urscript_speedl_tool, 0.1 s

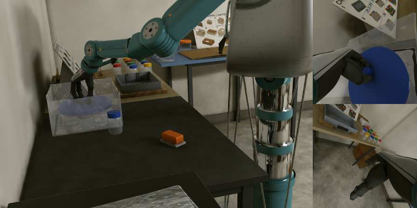R 362 320 1789, 0 100 0, -83 0 56, 96, tips 15 -12 123, 21 106 124, 4 106 125. L -298 376 1282, 0 100 0, 86 0 -51, 24, tips 12 -25 124, 24 -63 125, 5 -65 125. Base. Camera 1262, -2 31 95, 100 6 0

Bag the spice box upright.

speedl(in_tool([0.000, 0.000, 0.000, 0.00, 0.00, 0.00]), a=5) # right
rq_move(0) # right
set_thumb([0.000, 0.000, 0.000]) # right
set_index([0.000, 0.000, 0.000]) # right
set_middle([0.000, 0.000, 0.000]) # right
speedl(in_tool([0.000, 0.000, -0.019, 0.00, 0.00, 0.00]), a=5) # left
rq_move(129) # left
set_thumb([0.020, 0.062, -0.002]) # left
set_index([0.000, -0.076, -0.001]) # left
set_middle([0.010, -0.085, -0.001]) # left
set_base([0.000, 0.000, 0.00])
